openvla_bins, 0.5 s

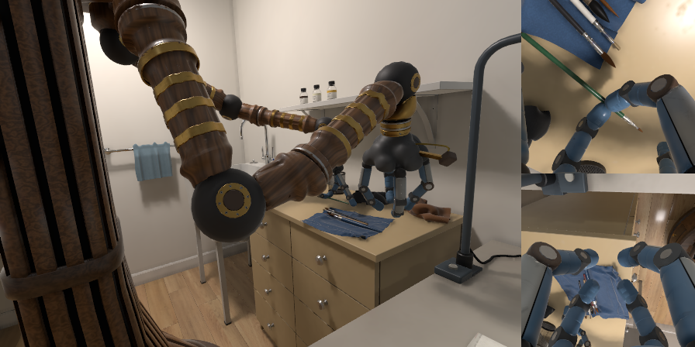R 323 73 638, 18 90 40, -95 6 30, 40, tips 0 -30 179, 30 0 179, 0 30 178, -30 0 179. L 270 98 1068, 7 98 19, -86 16 -49, 0, tips 0 9 164, 133 0 169, 0 -9 164, -122 0 174. Base. Camera 494, -7 -98 -18

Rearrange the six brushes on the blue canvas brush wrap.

128 128 128 128 128 128 52 128 128 128 128 128 128 128 128 128 128 128 128 126 124 127 128 128 128 0 128 128 128 128 128 128 128 128 128 128 128 128 128 128 128
